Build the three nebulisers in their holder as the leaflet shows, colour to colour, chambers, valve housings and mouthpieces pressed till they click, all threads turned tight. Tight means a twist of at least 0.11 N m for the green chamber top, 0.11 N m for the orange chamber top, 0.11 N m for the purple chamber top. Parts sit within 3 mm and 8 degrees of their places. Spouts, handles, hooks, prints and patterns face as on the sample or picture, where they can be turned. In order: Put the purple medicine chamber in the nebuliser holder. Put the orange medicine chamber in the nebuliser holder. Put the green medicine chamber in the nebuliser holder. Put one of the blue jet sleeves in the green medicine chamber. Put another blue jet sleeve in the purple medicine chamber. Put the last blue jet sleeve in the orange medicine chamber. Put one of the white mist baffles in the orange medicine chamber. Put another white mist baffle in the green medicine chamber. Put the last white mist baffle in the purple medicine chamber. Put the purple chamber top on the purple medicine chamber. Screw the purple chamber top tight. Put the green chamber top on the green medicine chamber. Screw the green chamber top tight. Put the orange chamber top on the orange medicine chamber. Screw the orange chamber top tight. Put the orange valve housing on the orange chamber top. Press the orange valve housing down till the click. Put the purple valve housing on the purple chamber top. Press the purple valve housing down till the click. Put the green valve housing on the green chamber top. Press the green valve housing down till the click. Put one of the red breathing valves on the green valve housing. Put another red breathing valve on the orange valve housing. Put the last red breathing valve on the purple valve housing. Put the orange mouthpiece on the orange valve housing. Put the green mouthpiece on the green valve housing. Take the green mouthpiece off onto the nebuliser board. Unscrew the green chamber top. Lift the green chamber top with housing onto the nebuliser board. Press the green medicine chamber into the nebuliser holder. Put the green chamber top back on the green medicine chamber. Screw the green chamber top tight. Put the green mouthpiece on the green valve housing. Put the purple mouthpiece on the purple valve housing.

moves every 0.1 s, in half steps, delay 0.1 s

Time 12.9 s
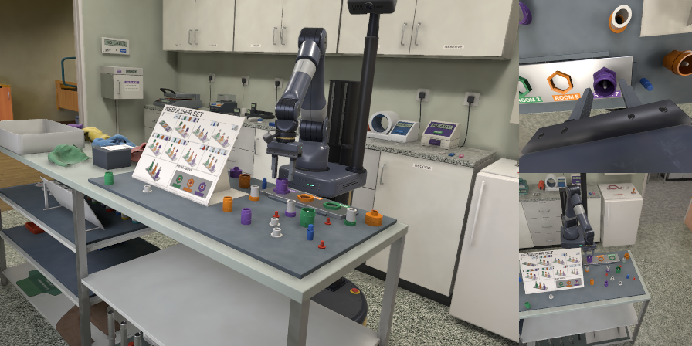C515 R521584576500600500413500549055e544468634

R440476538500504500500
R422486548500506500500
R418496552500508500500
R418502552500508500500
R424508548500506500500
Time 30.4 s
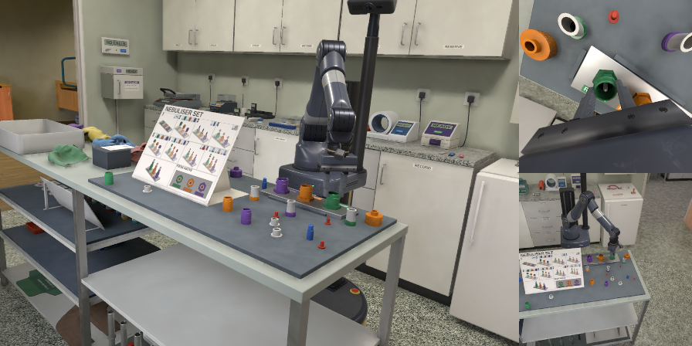C515 R559587543500600500401500486039e558480612

hold
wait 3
R500496502500500500510
hold
hold
hold
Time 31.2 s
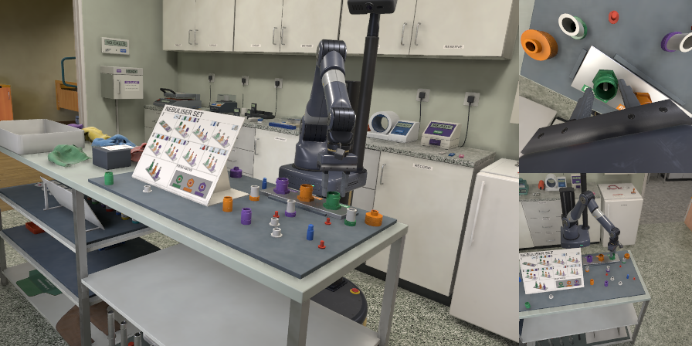C515 R559587543500600500401500486049e558480612

hold
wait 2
R498484502
R496468498500500500481
R490462480
R482468458496502500500
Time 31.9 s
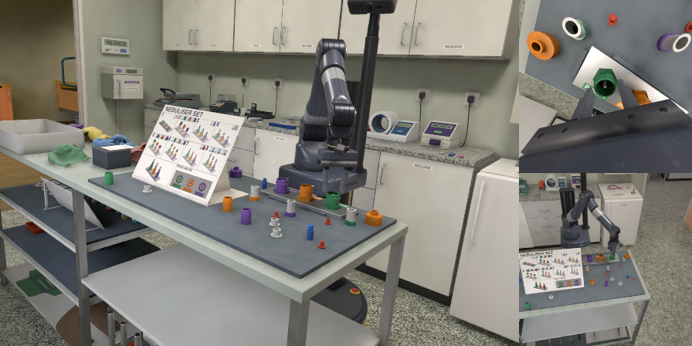C515 R559582542500600500401500486040e558479614

R472478434492506500500
R464486418488510498500
R459492408486512498500
R457494408484512498500
R459496408482512500500
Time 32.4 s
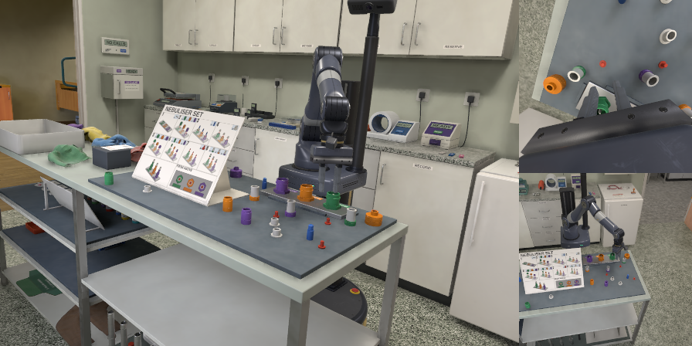C515 R550578521501600491400501494030e554486606

R459498406482512500500
R459502404482512500500
R457504408482512500500
R461506414486510502500
R466510424490506502500
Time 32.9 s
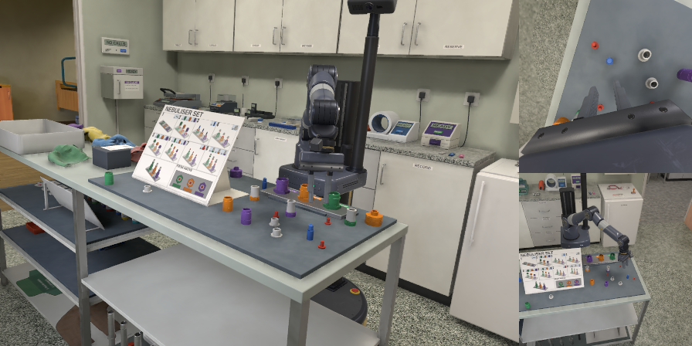C515 R539578496500597476400501505030e549501593

R476516448492504500500
R486518472
R496510492
R500504500
hold
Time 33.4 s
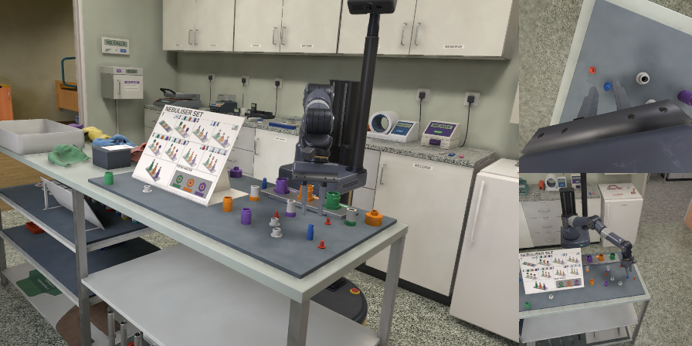C515 R535582485499596472400501507030e547517585

hold
hold
hold
hold
R502496502
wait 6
R500510504
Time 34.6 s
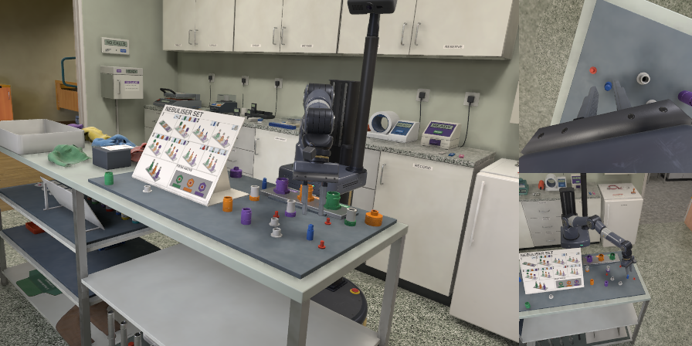C515 R536582485499596472400501507030e547516585

R500524506
R500532506
R500530504
R500522504
R500512502
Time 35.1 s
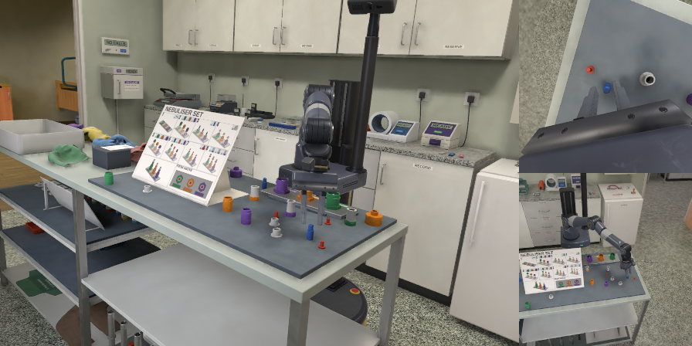C515 R536589486499596472400501507030e547517585

R500506504
hold
hold
R500496502500500500477
hold
R500498502
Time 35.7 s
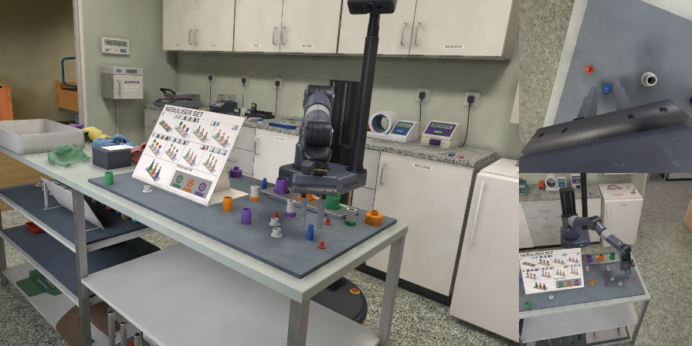C515 R536590486499596472400501507030e547518585

hold
hold
hold
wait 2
R500482504
R502466508
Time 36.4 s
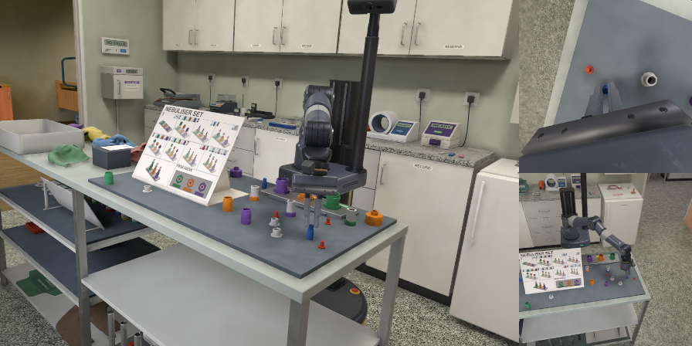C515 R536590486499596472400501507012e547518585

R508456524
R518458544
R528460568500498500500
R537464586
R539468594502496500500
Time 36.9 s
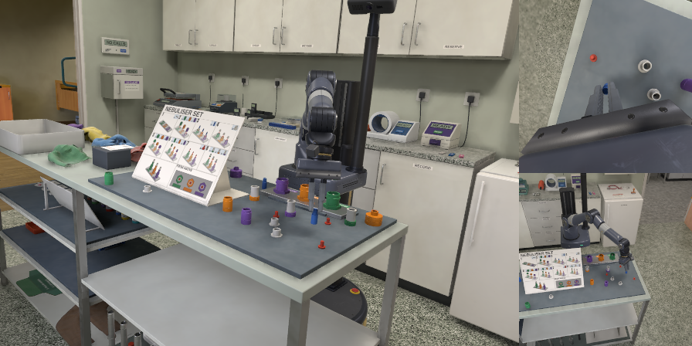C515 R538582492499596472400501507012e549503592

R541470594502496500500
R541474594502496500500
R539474594
R541476596500496500500
R541480594
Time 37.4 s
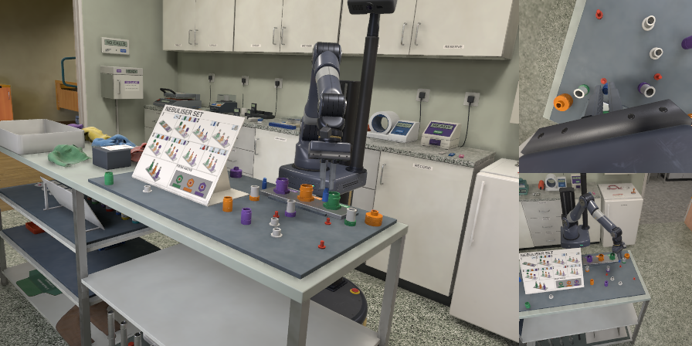C515 R550573519499596472400500504012e554481611

R539486590502496500500
R532494582
R522506558
R512514532
R504512512
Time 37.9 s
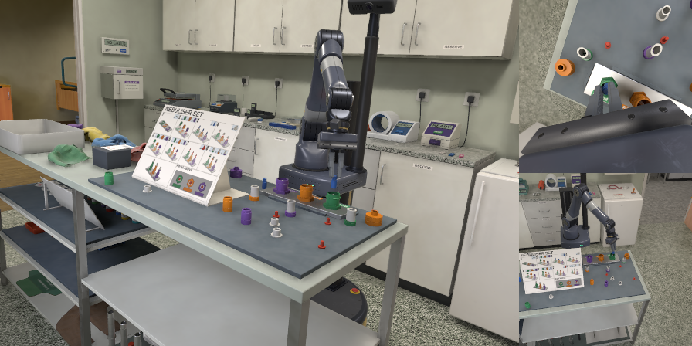C515 R559571540500596472400500501012e558470628

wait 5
R498500502
hold
hold
R498498502
hold
hold
hold
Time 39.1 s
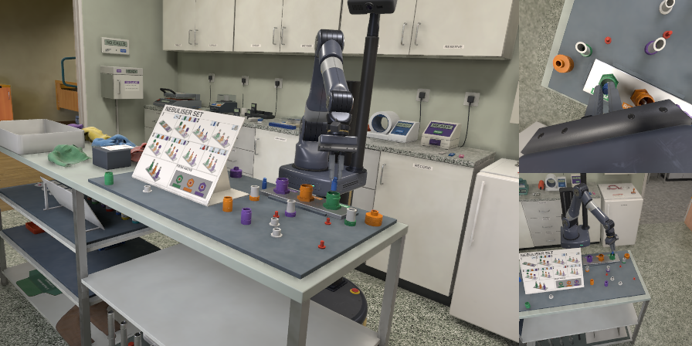C515 R559573542500596473400500501012e558470628

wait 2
R500508502
R500518502498500498500
R498524502
R498524504
R498524504
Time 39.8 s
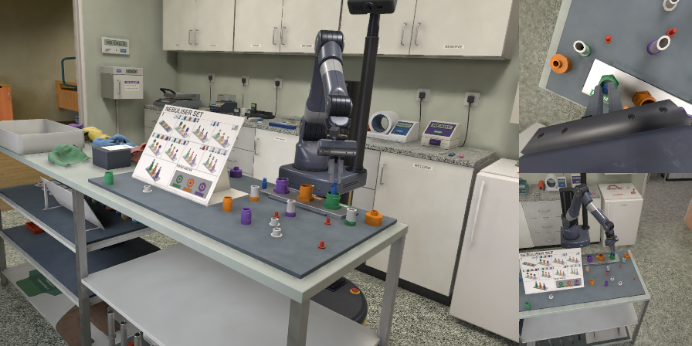C515 R559576542501596472400501501012e558471627

R500522502
R500522502
R500520502
R498512502
hold
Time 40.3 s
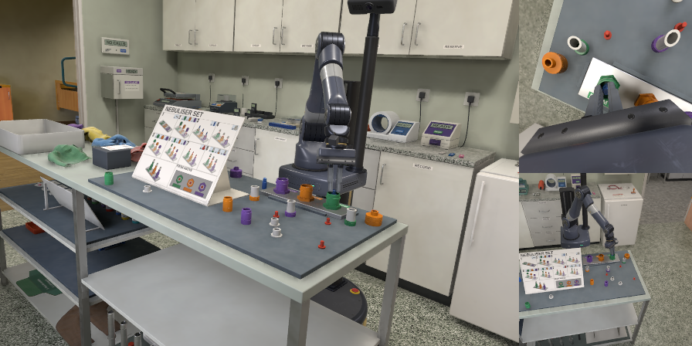C515 R559583542501596472400501501012e558473623

hold
hold
R500498502500500500510
R500498502500500500509
hold
hold
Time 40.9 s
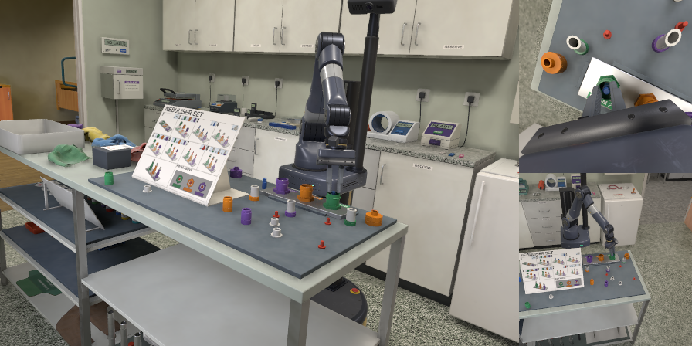C515 R559584542501596472400501501021e558473623

hold
hold
R498482508
R492468518500500500508
R476468542
R460478562
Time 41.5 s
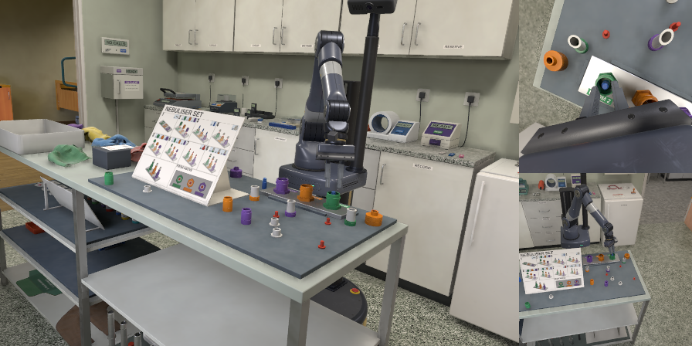C515 R558580544501596472400501501028e558471626

R442484576502502500500
R428490580502504500500
R420494580502504500500
R418496576502504500500
R416498573
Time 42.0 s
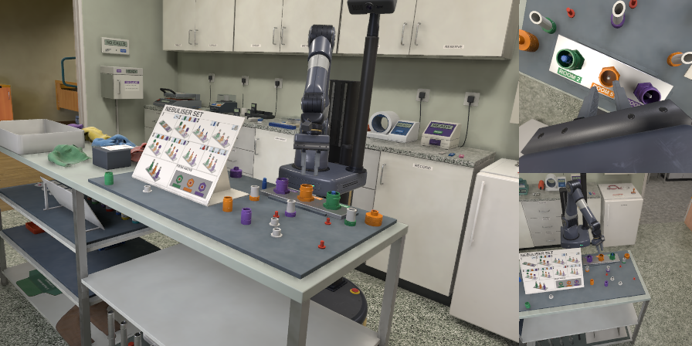C515 R540577564500596473400501503029e553465641

R412498573502504502500
R410498571502504502500
R408500569502504500500
R408500567502504500500
R408500565
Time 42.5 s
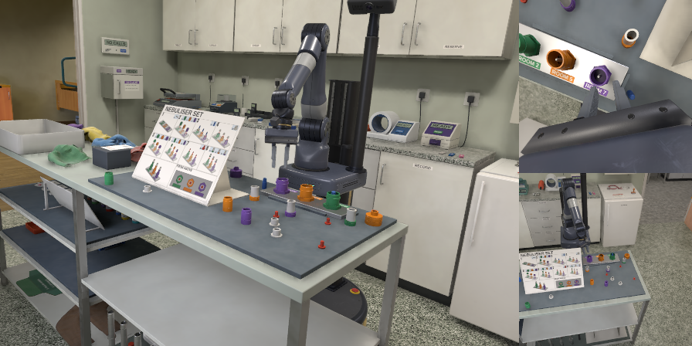C515 R517576583500596474400501507029e548463651

R406500565502504502500
R404502563
R404502563504504500500
R404502561504504500500
R400500559502504502500
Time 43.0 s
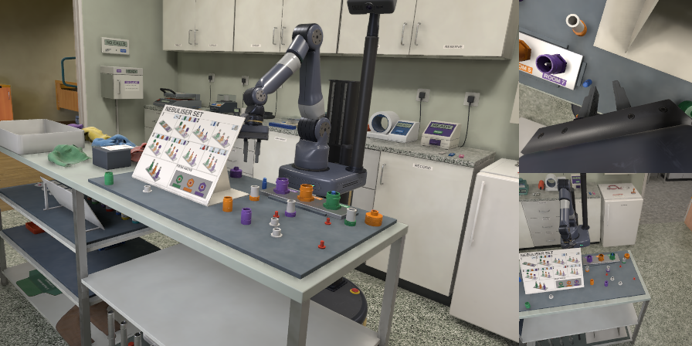C515 R494577598499597475400501509029e541463654

R400500559502504502500
R400502557
R402502555502504500500
R400502555
R402502553504504502500
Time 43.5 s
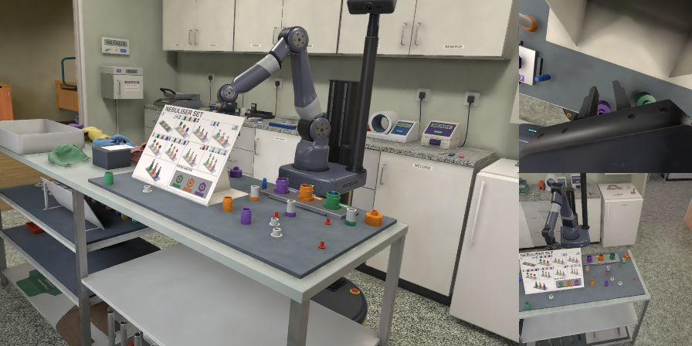C515 R465577615498597476401501513029e528467655

R400504551
R398502551502504502500
R400502551502504500500
R398502549502504500500
R398504545
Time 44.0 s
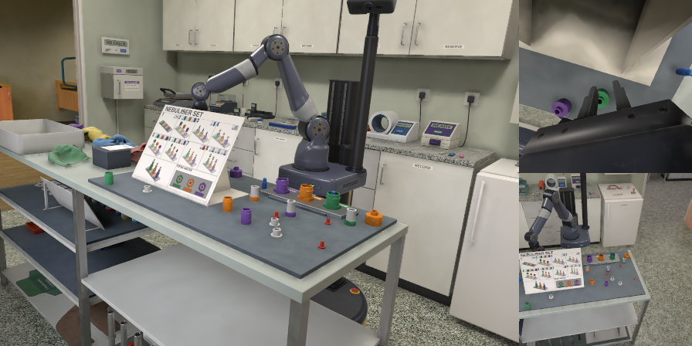C515 R440577627497598478401501516029e511475657

R400504543502504502500
R398504539
R396506535502504500500
R400510529
R408510523500502502500
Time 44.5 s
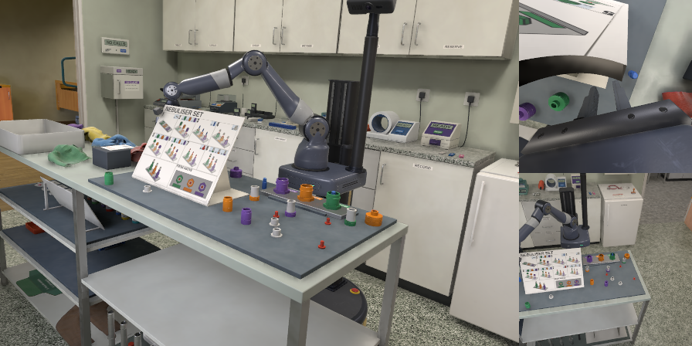C515 R412579638497598480402501519029e491490660

R428512512500502502500
R456514504
R480510500
hold
hold
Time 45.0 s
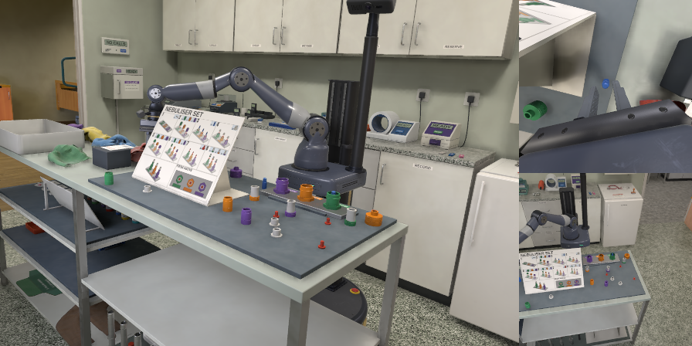C515 R396583641497598480402501520029e479506661

hold
hold
hold
R504496500
hold
R504498498
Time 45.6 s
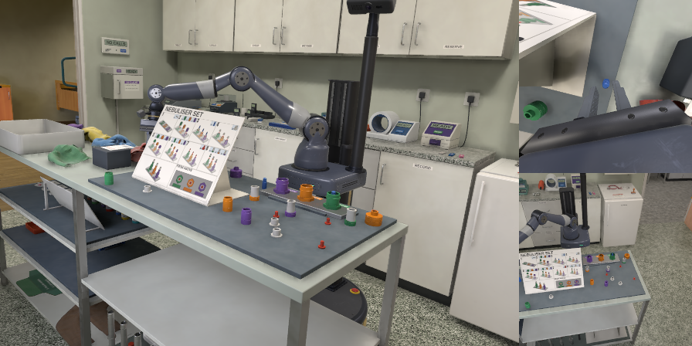C515 R396582641496598480402500520029e480506661

hold
hold
R502498502
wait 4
R504510500
R504524500
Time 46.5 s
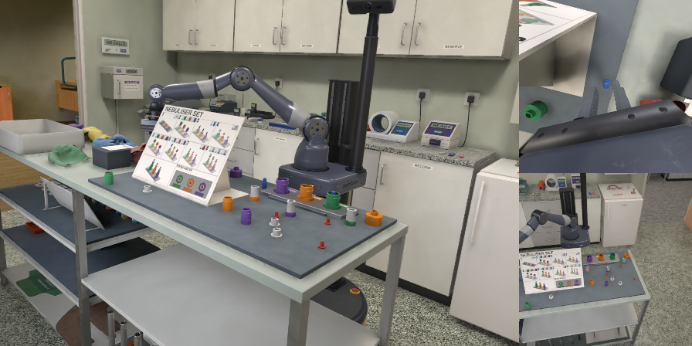C515 R396583641496598480402500520029e480505661

R504532500
R504528500
R502520500
R502514500
hold
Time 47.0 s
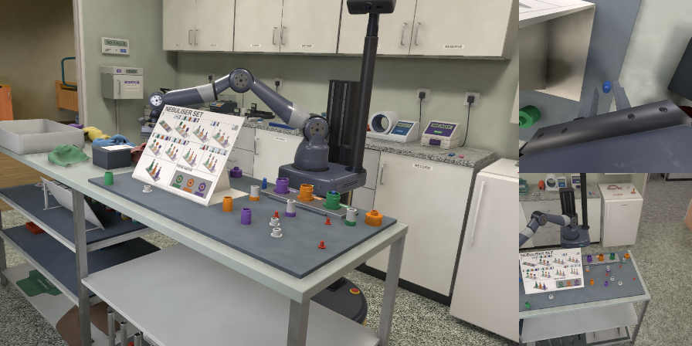C515 R396590641497598480402501520029e479507661

hold
hold
R502498500500500502478
hold
R502498500500500500500
hold
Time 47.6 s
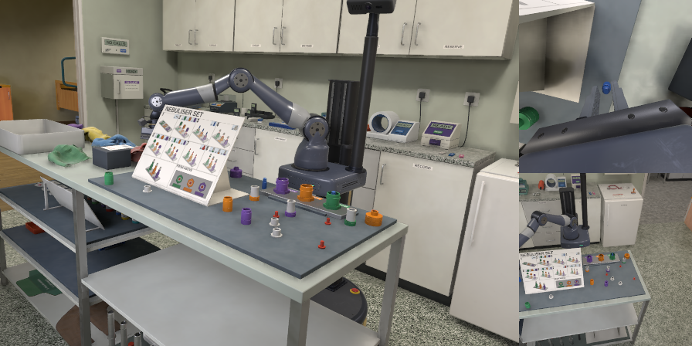C515 R396590640496598480402500520019e479507661

hold
hold
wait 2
R504482502
R510466502
R530464500
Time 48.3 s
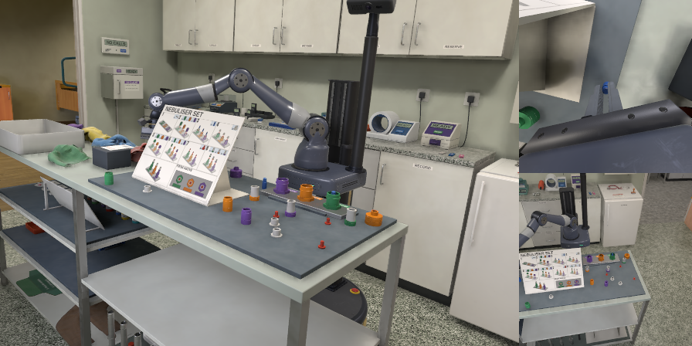C515 R396590640496598480402500520012e479507661

R556470496
R580474490500502500500
R598478483500504500500
R602482475500504500500
R604482471500504498500
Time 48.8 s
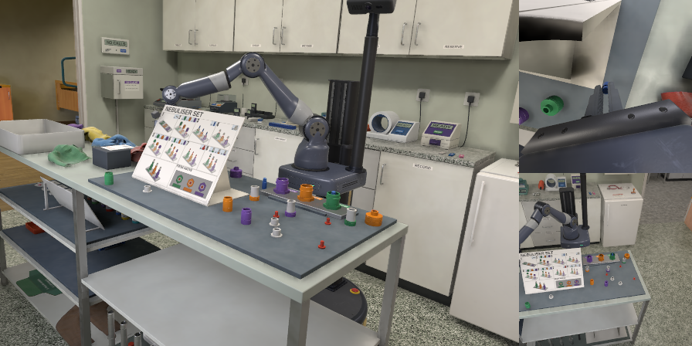C515 R412582639495598480402500521012e491490660

R604486469500504498500
R602486467500504498500
R600488463500504498500
R598488461500504500500
R598488459500504500500
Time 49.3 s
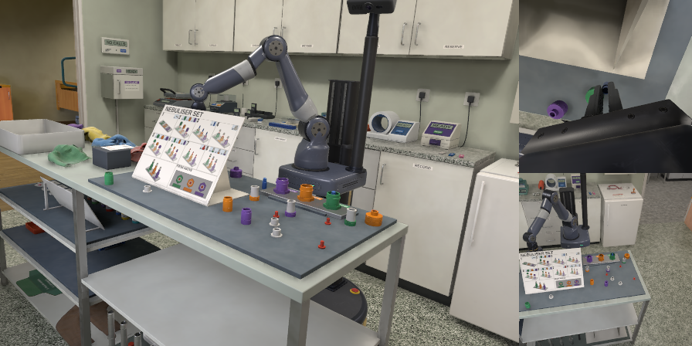C515 R440579630495598480403500525012e511474658

R598488459
R598488457500504498500
R596488455
R594488453500504500500
R592488451
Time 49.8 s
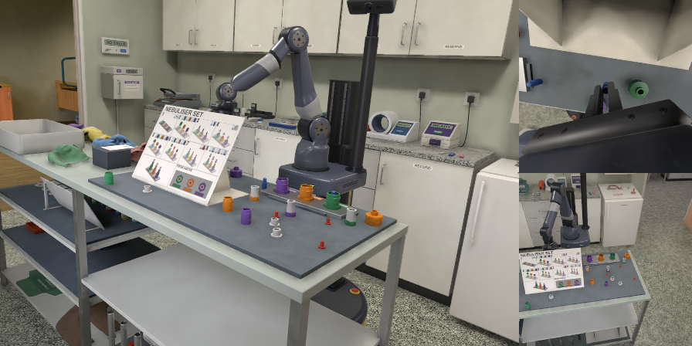C515 R466576619494598481404500529012e530466656

R592488449498504498500
R590490447498504498500
R588490445500504498500
R590490441500504498500
R588490439500504500500
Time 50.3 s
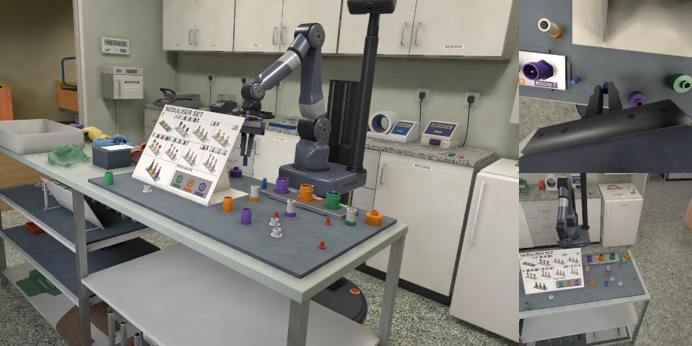C515 R489573606493598481405500532012e545462658

R584490437498504500500
R580492434498504498500
R576494432
R568498428500502498500
R554502430
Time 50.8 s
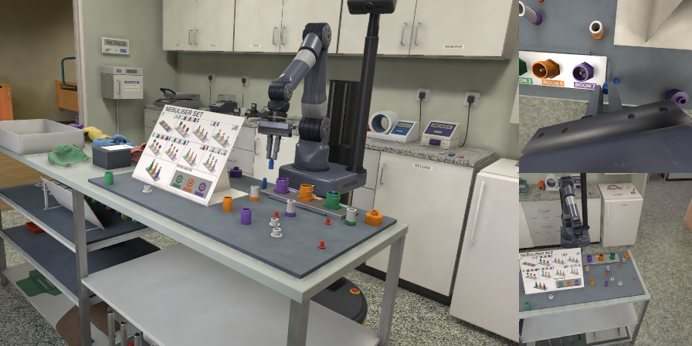C515 R514571587493598481407500536012e551462656

R530510444
R510514464498502500500
R502510484
R500504496500500500500
R498500502
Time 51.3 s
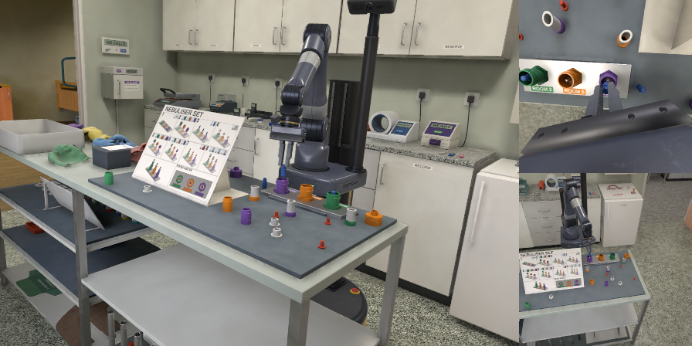C515 R522573575493598481407500538012e550463648

hold
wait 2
R498500502
R496500502
hold
hold
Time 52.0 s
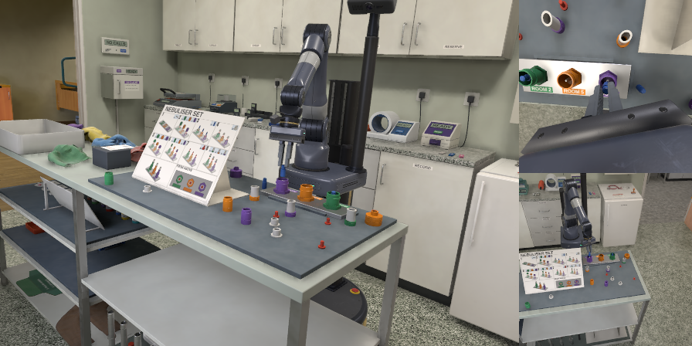C515 R521573575493598482407500537012e549463647

hold
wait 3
R500510502
R500520504
R500524504
R500522502
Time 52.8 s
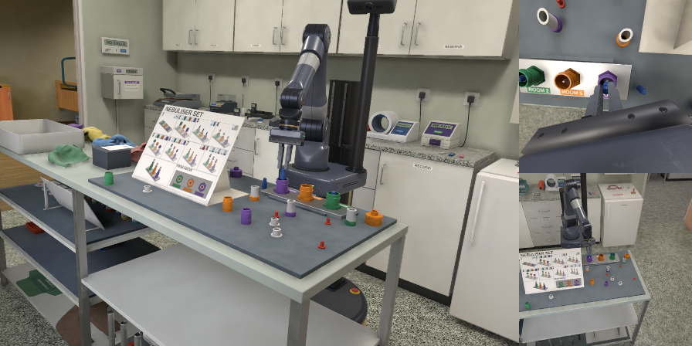C515 R521576575493598482407500537012e549464646

R500524502
R500524500
R500524502
R500520502
R498512502
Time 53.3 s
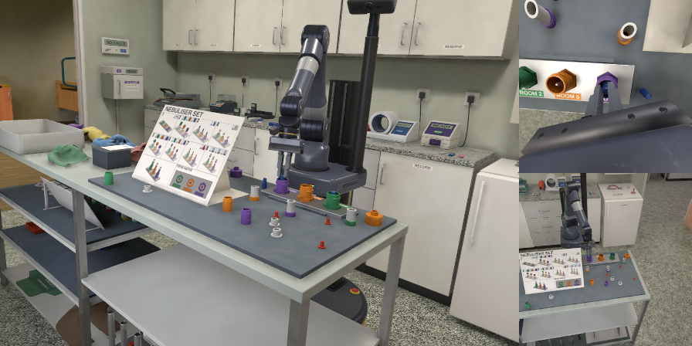C515 R521583575493598482407500537012e547465642

hold
hold
R500498502
R500498502498500500510
R500498502500500500509
R500498502500500500500
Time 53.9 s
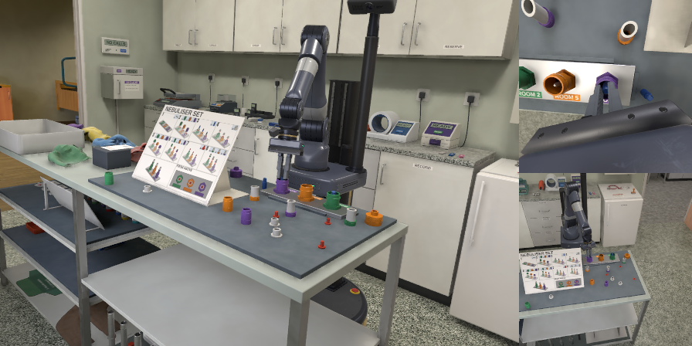C515 R521584575493598481407500537016e547466641

hold
hold
hold
R498484502
R496470506500500500508
R486466520504502498500
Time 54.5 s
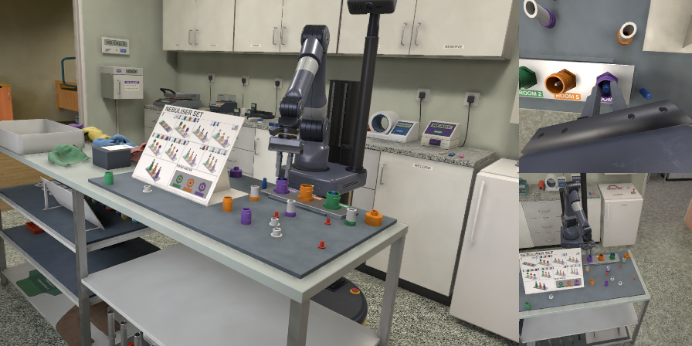C515 R521582575493598481407500537022e547465642

R474474536508504496500
R462488554514506494500
R454502568520508492500
R454514568520508492500
R460520558518508492500
